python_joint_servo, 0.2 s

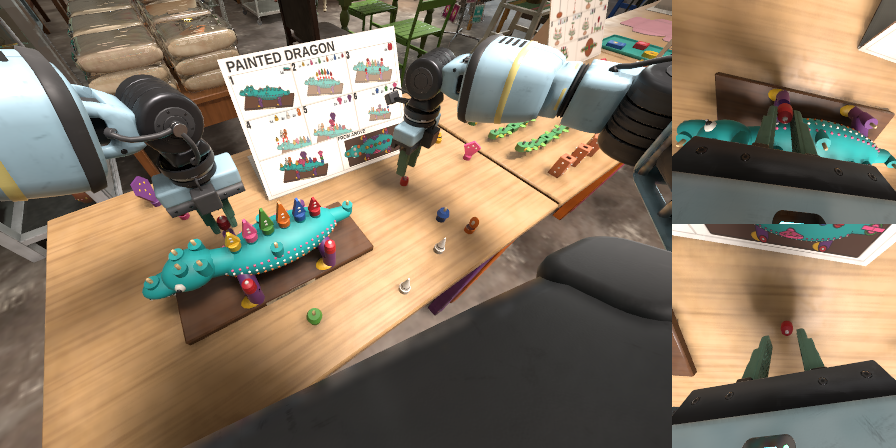R joints 121 51 -100 78 93 -81 2, 586 -380 59, -1 0 -100, 43 -90 -1, 36. L joints 136 14 -113 86 -73 73 73, 539 45 105, 0 0 -100, 12 -99 0, 20. Torso joints 367. Base. Camera 197 -29 480, 56 -24 -80, -39 -92 0
right.servo_j([2.108, 0.886, -1.750, 1.362, 1.623, -1.421, 0.029])
right.gripper.move(0.036)
left.servo_j([2.366, 0.244, -1.969, 1.495, -1.270, 1.268, 1.275])
left.gripper.move(0.020)
torso.move(0.367)
base.move(0.000, 0.000, 0.000)

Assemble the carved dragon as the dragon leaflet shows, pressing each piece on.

right.servo_j([2.098, 0.881, -1.769, 1.348, 1.618, -1.388, 0.019])
left.servo_j([2.368, 0.245, -1.968, 1.496, -1.269, 1.269, 1.275])
left.gripper.move(0.000)
